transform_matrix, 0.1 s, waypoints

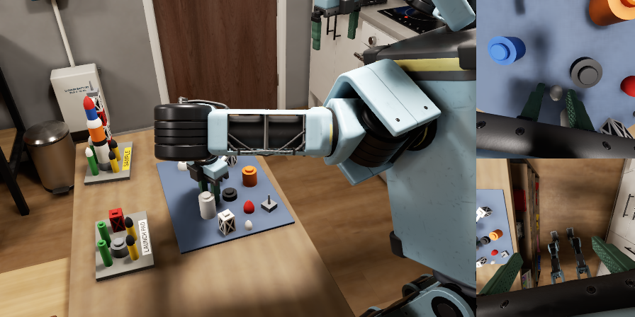R 432 2 344, 0 0 -100, 0 -100 0, 110. L 414 419 23, -1 1 -100, -97 -24 0, 35. Base. Camera -395 772 768, 71 -39 -58, -52 -85 -6
right matrix: 1.000 0.001 0.001 0.432 0.001 -1.000 0.002 0.002 0.001 -0.002 -1.000 0.344; gripper: 0.110
left matrix: 0.239 -0.971 -0.005 0.414 -0.971 -0.239 0.013 0.419 -0.014 0.002 -1.000 0.023; gripper: 0.035
base: 0.000 0.000 0.000

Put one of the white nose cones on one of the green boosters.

right matrix: 1.000 0.000 0.000 0.432 0.000 -1.000 0.000 0.002 0.000 0.000 -1.000 0.344
left matrix: 0.251 -0.968 -0.003 0.414 -0.968 -0.251 0.013 0.418 -0.013 0.000 -1.000 0.023; gripper: 0.000
